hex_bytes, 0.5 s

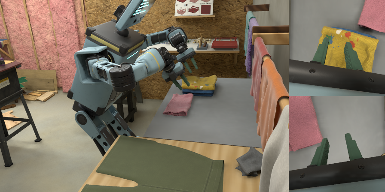R 173 506 1355, 56 82 8, 81 -53 -26, 35. L 265 504 1626, 41 82 -40, -81 53 26, 34. Base. Camera 1512, -3 38 93, 100 7 0

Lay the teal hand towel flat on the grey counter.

7DBA4783065C8097ACADE64559D7D9992813879AA9800800800
